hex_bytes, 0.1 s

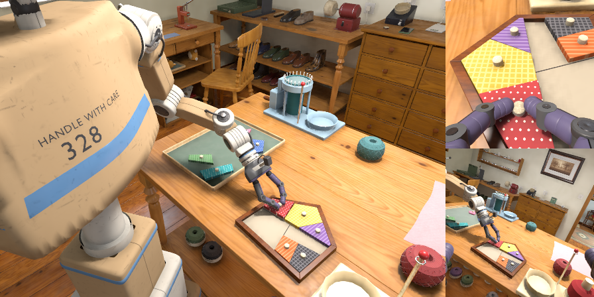R -37 388 145, 42 7 90, 88 -28 -39, 126, tips 0 -74 146, 0 74 147. L 149 685 659, 53 62 -58, -74 0 -67, 9, tips 0 12 146, 0 -13 146. Base. Camera 724, -2 59 81, 100 3 0

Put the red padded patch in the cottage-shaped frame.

8008008008008008000008008008008008008007F5802811800800800FFF800800800800800800800800800
